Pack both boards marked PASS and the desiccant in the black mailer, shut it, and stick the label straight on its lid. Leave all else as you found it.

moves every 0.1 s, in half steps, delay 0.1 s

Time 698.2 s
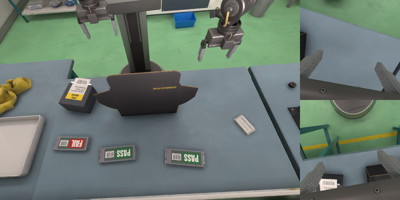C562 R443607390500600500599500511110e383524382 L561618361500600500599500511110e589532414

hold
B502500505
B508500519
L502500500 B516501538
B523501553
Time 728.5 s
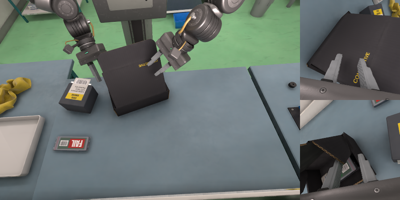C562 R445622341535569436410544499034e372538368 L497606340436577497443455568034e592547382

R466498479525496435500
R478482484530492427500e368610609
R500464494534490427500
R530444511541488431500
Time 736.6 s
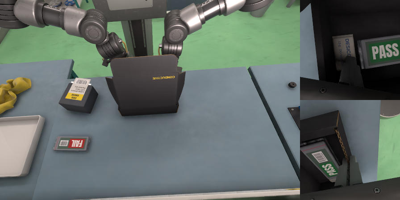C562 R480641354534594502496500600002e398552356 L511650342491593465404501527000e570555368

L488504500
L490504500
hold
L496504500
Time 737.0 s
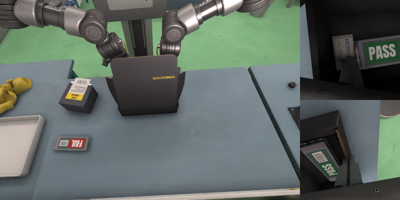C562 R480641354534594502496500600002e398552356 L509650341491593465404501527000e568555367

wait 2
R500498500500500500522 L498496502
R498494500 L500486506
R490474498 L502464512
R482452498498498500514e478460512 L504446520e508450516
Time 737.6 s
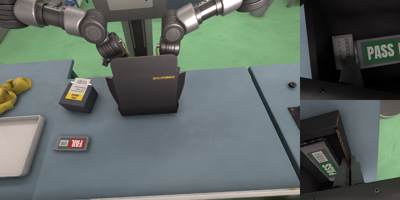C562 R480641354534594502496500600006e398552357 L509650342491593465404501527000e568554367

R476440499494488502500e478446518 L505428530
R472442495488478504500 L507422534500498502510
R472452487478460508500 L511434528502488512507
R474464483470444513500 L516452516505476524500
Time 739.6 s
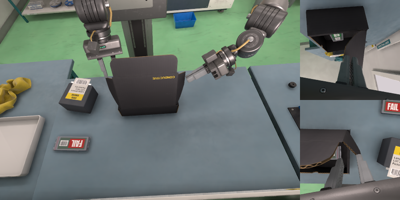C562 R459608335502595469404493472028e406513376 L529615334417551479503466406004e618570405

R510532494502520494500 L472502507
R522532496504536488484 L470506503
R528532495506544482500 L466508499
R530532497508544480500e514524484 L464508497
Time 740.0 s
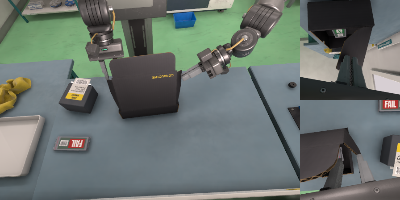C562 R460609334499594466401494486027e409515374 L525615335416551479505469405003e617571404

R518508496504538484500 L476502497
R510494504502524490488 L486496504
R506494506500512494500 L494496506
L498500502
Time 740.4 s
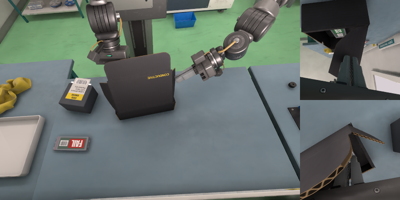C562 R465613333501595469401505512000e412519372 L519615334416551480504469405004e615571401

hold
R498502500
R498502504498498500500 L498502504496500500500
R496504508492496500500 L498504508492500500500
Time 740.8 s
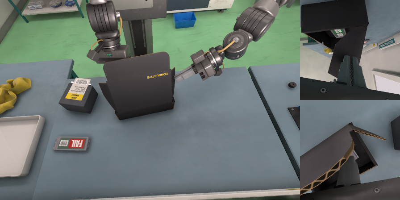C562 R465614333501595469401506514000e412519372 L519616334416550480504469405004e615571401

R496508512486494502500 L500510510486500500500e512502514
R494514514480492502500 L500514512480500498500
R494518516476490505500 L500516514478500498500
R494520516476490505500 L500518516476500499500
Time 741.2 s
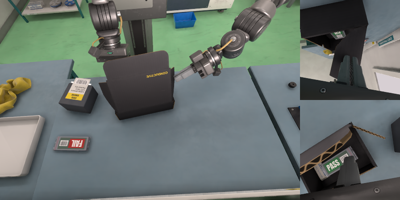C562 R465615336502592460401506509000e412518372 L519617336416549475504460408003e617572404

R494520516476490505500 L500520514476500499500
R496518514476492505500 L500518512476500501500
R496516512480492504500 L502514510482500500500
R496512508486494504500 L506508508486500500530
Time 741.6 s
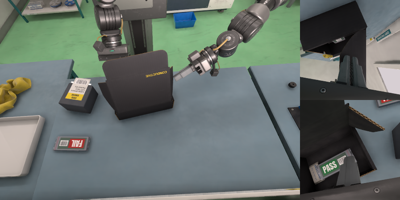C562 R463619339503583445400504501000e418519372 L519621339416544467504445417003e619576408

L518490508492502504500
R498502500 L530470509496508510500
L526444513498518522500
L514422522499526534500
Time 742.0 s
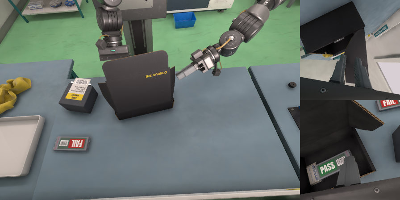C562 R463621340503580440400502498000e422520373 L522619341414539466504440420025e622577413

L511404528497534546500
L515396530495538550500e502512506
L507418524497532538500
L492446516499520524500
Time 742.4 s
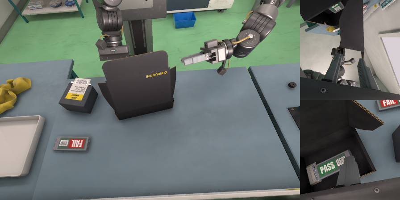C562 R463621340503580440400502498000e422520373 L526601346402512486504439421033e623579416

L488474508498510514500
hold
hold
R500500502
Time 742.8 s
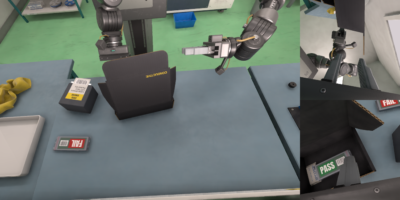C562 R463621340503580440400502498000e422519372 L525594348400500496503438422033e622581415

hold
R494494498502492504534 L498508494506496494473
R484484492506480512500 L500522486514488482500
R472466489510466520500e432474511 L499536474523476469500
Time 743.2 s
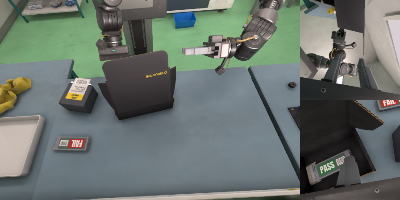C562 R463621340503580441400501496000e421519372 L525594348400501495503439421033e622580414

R460446487515452528500e408462524 L501552462531464459500
R456432483517442532500e401462530 L503558458535458455500
R458434479519436532500e409472528 L505558460533456457500
R463448473519434530500e428484522 L501548468525462465500
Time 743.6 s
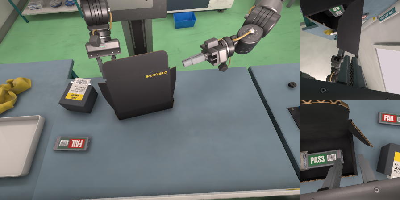C562 R456611337505586450407485465034e404513376 L525604341407529476509455411003e623575414

R471470467519436526500e452496509 L492532480517474476500
R479490466514448520500 L490516490510486486500
R487504472508464512500 L494506496
R494508482504478508500 L500502500500498500500
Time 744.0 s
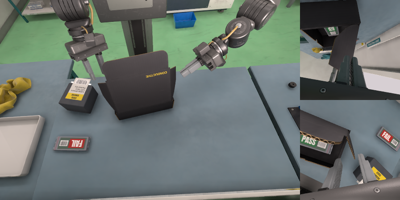C562 R450603331507592463432477430034e393511379 L524611336420549465519465408003e620571410

R498504492
hold
hold
hold
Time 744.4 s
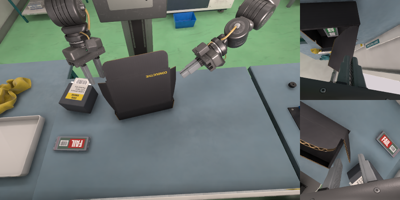C562 R448604328507594467443476421034e393513377 L524612336421549463521465409003e620571410

R502516496500506498500 L494500502
R506530494500510496496 L492502504
R506536490502508496500 L490502504
R504532488500504498482 L488502504
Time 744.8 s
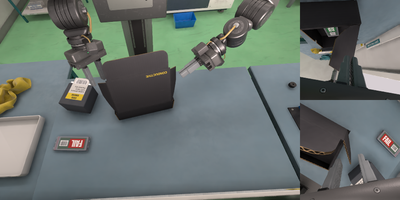C562 R449608328507594466440477423034e394515376 L523612337421549463521465409003e620571409

R502526492 L488502504
R502514496500500500482 L490502504
R500506498
R500502500 L498500502
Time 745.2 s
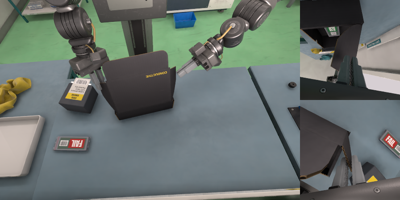C562 R450613326508594466439478424003e395518373 L521612337421549463521465409003e620571409

hold
hold
R502500500506506498500 L496500498504500500500
R506498500510516496500 L492500500510500502500
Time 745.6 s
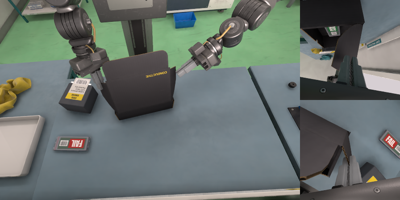C562 R449613326508594466439478424002e395518373 L521612338421549463521465409003e620571408

R512496500516530494500 L490506504514500502500
R516494500518544492500 L490512508514498504500
R522496504518556488500e528506493 L484510508512500504500
R526498507514562486500 L476504505508500502500
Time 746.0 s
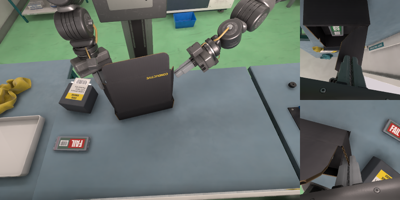C562 R452612325506597475420489441002e397520371 L519614339420551468522475406003e618571407

R526500509510564486500 L472500501504500500500e484494478
R524502507506562486500 L472500499e488492480
R520502508502552488500 L478502498
R516504506500538492500 L484502498496500500500
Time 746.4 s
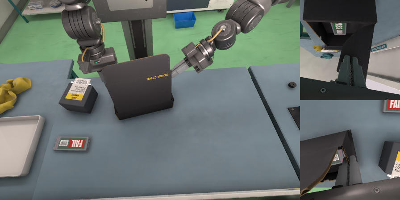C562 R457611327505597477403500476002e401522370 L514614339420552469522477405003e616570403

R510506508494522494500 L492504504492500498500
R502510512488506494500 L494506510486500496500
R496516516482496496500 L494512514480500496500
R492518520478492498500 L494516516476500495500
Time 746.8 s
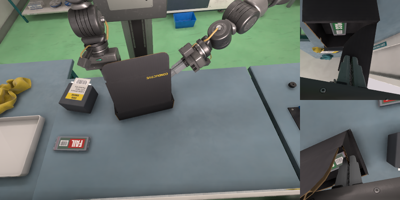C562 R459613329507595470400505494002e401522369 L512615340421551465521470407003e616571402

R492522520474490499500 L496520516474500495500
R492524520472488499500 L496522516472500495500
R492526518472488499500 L498522516472500495500
R492524516476490499500 L498520514474500495500
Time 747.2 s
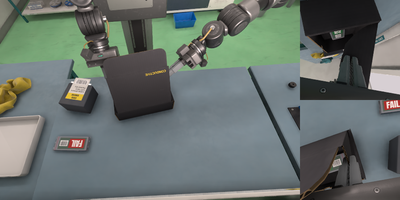C562 R457617333510587452401504486002e399523369 L511619343423546456520452415003e618576405

R494520512482492500500 L498518512480500494500
R496514508488492500500 L502510508486500496530
R498508504494496500500 L518490510490504502500
L530470513494508510500
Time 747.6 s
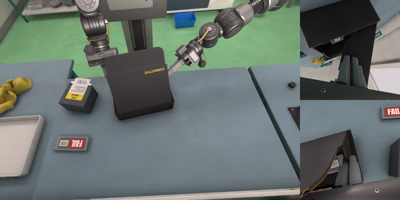C562 R456621335513580441402502481002e401525368 L512622346424542450518440422003e619580408

R500500502 L524440521495518524500
L511418528493530538500e521496546
L507400532491536546500e513498534
L507394532489536548500
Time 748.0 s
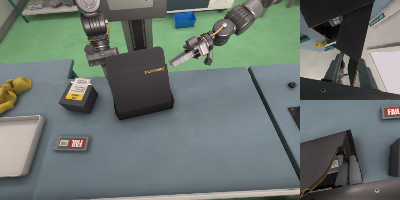C562 R456621335513580441402502481002e401525368 L516609351411524461518440422033e624580418

L498416522491528538500
L490450510495518524500
L488478502498510510500
L494492500500504504500
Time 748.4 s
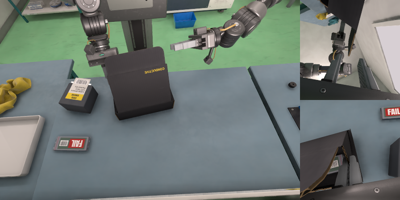C562 R456621335513580441402502481002e401525368 L515594354403501477518440422033e625581420

hold
hold
L472500493
L444500485502500500490
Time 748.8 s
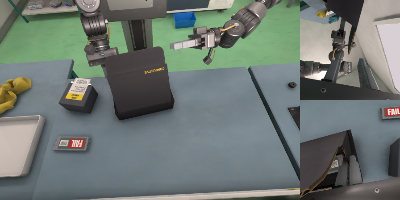C562 R456621335513580441402502481002e401525368 L515593354403500478518440422033e624581419

L428500482
L430500481500500500481
L450500489e473502455
L470500495500500500486
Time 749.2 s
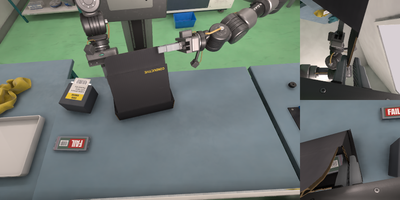C562 R456621335513580441402502480002e401525368 L501593351402500478518440422013e619583408

L488498496
hold
hold
R502502500500498500520
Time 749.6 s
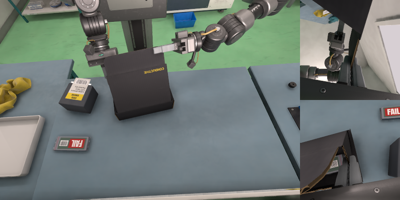C562 R455621335513580441402502481002e401525368 L498593350402500478517441421002e617583404

hold
hold
L498500500
hold
hold
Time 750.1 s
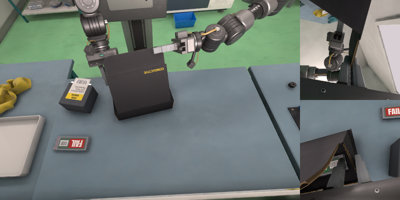C562 R456621335514580441402502480022e401525367 L498593350402500478518440422002e617583404

R500496502
R498486512
R494472522e500468522
R491460530e497456530
R485454530
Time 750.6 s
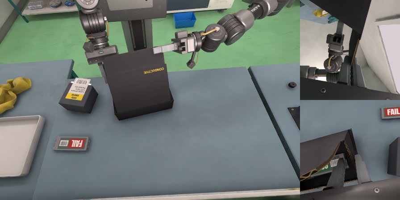C562 R455619336514580441402502480022e400522370 L498593350402500478518440422002e617583404

R464462521
R444474503502498500500 L498502502498500500500
R445474471508492496500 L496508508482500496500
R461470443514482492500 L494518516464500491500
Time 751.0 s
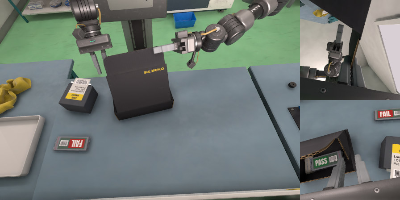C562 R449610341514580442402502480022e392516375 L498593350402500478518440422002e616583404

R492472424518476490500e402542506 L493532526440500487500
R528478419518472488532e454540491 L493544532420500482500
R571492428520470486500e505542470 L497550530406500480500
R601510440522466484540e539548453 L499554524402500478500
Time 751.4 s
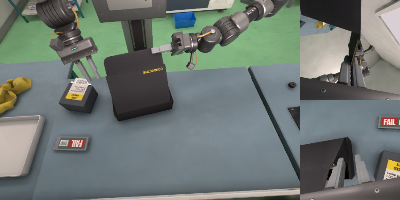C562 R446605327528585454407512466022e372523376 L496599355402500478511413451002e617586405

R623530457522464482540e563558443 L498550516414500482500
R633546473522462478540e577568440 L498540508432500485500
R638560491523460475540 L498534504440500487500
R640568507523458473531 L496530504442502487500
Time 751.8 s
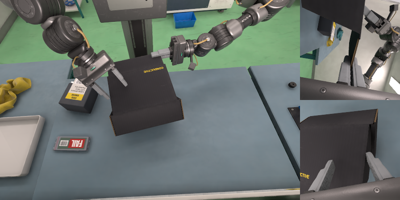C562 R469610317547585478420530448075e384535365 L497609359403500477498400509002e617591406

R631578525527452467500 L494528500440506489500
R611580534527452465500 L496524494442506491500e488512486
R575574530517468476500 L494518490444506493500
R543562525 L492510488450506495500
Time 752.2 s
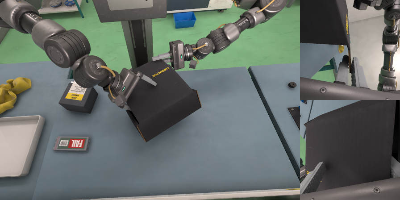C562 R493622319567574510448556435106e399555356 L497618360403503476486412545009e616594407

R523538524500496500500 L494504488454504495500
R517522532498498500500 L494500486460504497497
R515516530498498500500 L494494482488502504500
R515514528 L494492478518500512503
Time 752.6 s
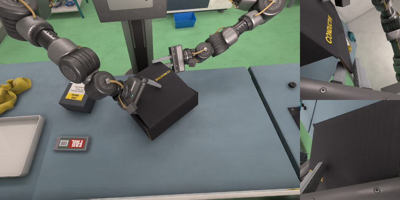C562 R497628320569571516455559433108e403561355 L497622360403503477482425564014e616595406

L492492480548498519500
L492496494570500521504e492510492
L496498504584500522500e498504498
L496500506588500522503
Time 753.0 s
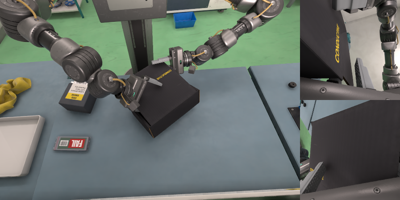C562 R498629323569571516456559432106e403562355 L497622357403501478490409540022e615597405

L496502508588500520500
R502502502498498500500 L498500510584500518500
L500498508582500518500e502500504
L498496508578500518500e502498502
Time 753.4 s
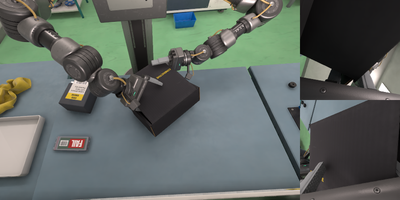C562 R499630324569571516456558432107e403562355 L496622359403500478505402478025e615598406

R500502502498500500500 L498494506570500517500e500500502
R500502504496498498500 L498496504558500513474
L502494496
R500502502496496500500 L504492486496500500500
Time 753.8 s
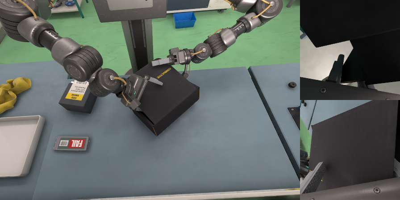C562 R499630324569570516457558431107e402562354 L496621360403500478515426434025e615598407

R500504504494494500500 L502508488460500491500
R502504506492492500500 L500526492436502481500
R504502508490492500500 L498534494426502478500e492500486
R506498510490492500500 L496534494432502479500
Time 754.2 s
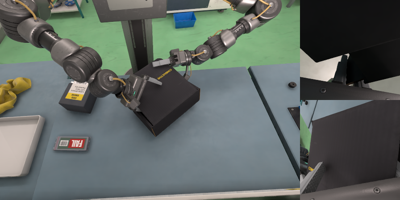C562 R499630324570570516459557429108e402562354 L497622359403498477513413453011e615599407

R506498512490490500500 L496532494450502483500
R508500514490488498500 L496528494468502489500
R512502516488486498500 L496524494484502492500
R514506516486484498500 L498520492
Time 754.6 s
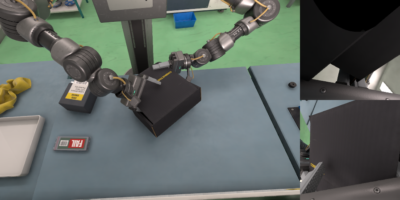C562 R498631324569571515464552423108e402561355 L497627358403498477504400492003e614600406

R516506516486482496500 L498516492
R516506520486482496500 L496512494
R516506522484482498500 L494508498
R517508524484482498500 L492504504
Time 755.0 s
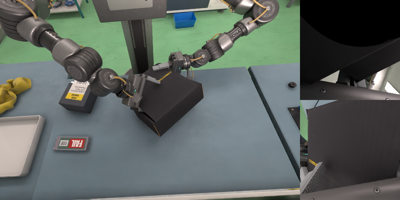C562 R499631325570570515472546416109e402561355 L497629359403500475502400495003e614601406

R519508526484480498500 L490502516
R517514524484480500500 L489498526504510500525
R514520518482482502500 L491492532
R510528512482484504500 L495488534
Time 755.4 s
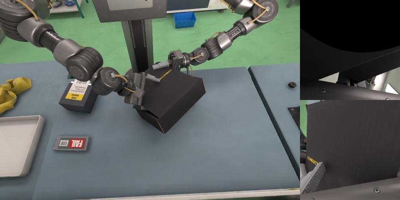C562 R500632328571568516482540410109e401562355 L497629361404499472502400496006e615602408

R508534508484486506500 L505484528504512498500
R506536504484490506500 L512482520502510494500
R504542502486492508500 L518482508500506486500
R498548498 L520484500501504476500
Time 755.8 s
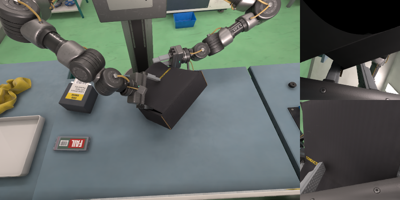C562 R502633329572567518489536407109e402563354 L497628366403502475500400493030e617599411

R498550498488494510500 L520488486501500466500
L517492474501498462500
L511494472501498472500e502450484
hold
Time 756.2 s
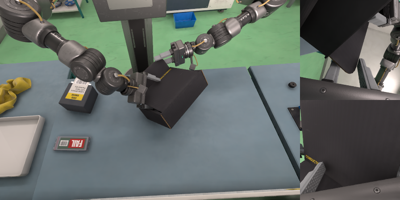C562 R502634329572568516489534406109e403563354 L500626367405522476480403490034e619590411

hold
R500544504
L504492482496498496490
hold
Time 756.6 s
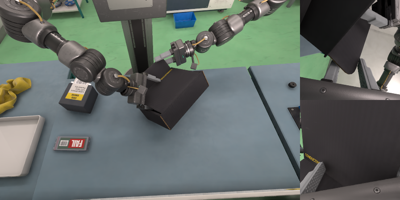C562 R502634329572568516489534406109e403563354 L501626366406526476476404489034e619588410

hold
L502492484498500494494
R500538504492494508500 L502492486
R500526504494496506500 L500494490
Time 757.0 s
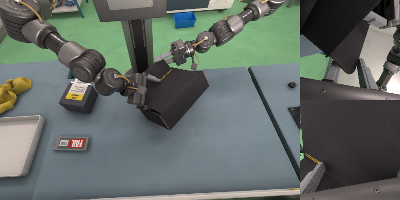C562 R502634329572567516489534407109e403563354 L501626366406525475477403489032e619588410

R502516504496496504500 L500498494500500496500
R502506502498498504500 L500498498500500500500
R500504502496500504500 L500498498498500500536
R500506502 L498498498
